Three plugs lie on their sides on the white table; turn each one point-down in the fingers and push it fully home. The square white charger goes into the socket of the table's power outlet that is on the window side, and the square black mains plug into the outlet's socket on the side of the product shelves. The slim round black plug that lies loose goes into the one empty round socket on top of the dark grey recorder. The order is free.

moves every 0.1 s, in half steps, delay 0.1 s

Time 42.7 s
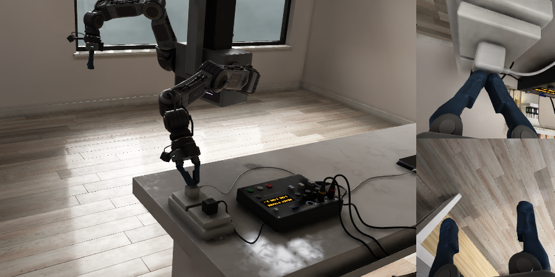C522 R388609694494599489472509596072e450544704 L502644519533578447585501553000e511586598

hold
L502492503506496506500
L501468506508492514534
L505454509509486523500
L510454508511482530500
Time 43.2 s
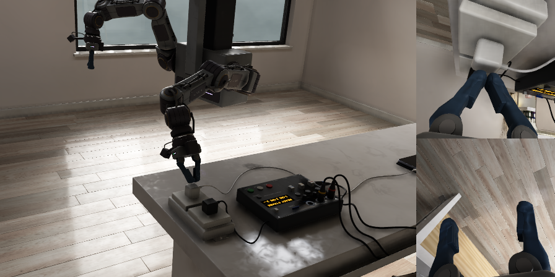C522 R388609694494599489472509596072e450544704 L502641520530581450583503556000e511586598

L514472512514478534500
L517488516515478536500
L516496518515478536500
L518498517516478537500
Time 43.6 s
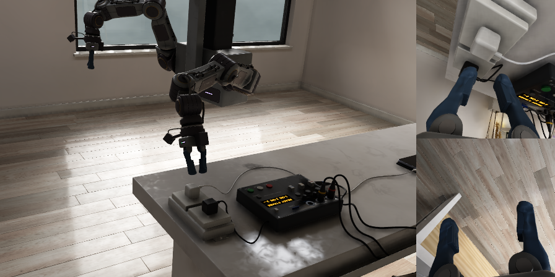C522 R388609694494599489472509596072e450544704 L504637522518590460573515567026e518579597

L518498517516478537500
L518498517516478537500
L518498517515478536500
L516498518515478536500
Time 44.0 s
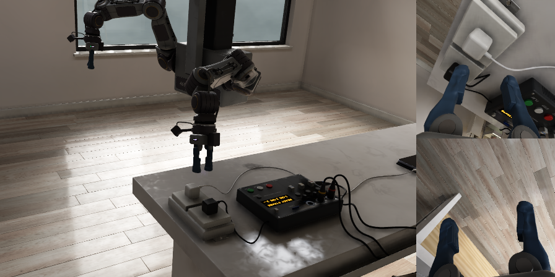C522 R388609694494599489472509596072e450544704 L507636525503595469560523577040e530575594

L516496518515478536500
L517496516516478537500
L517496516516478537500
L517498516516478537500
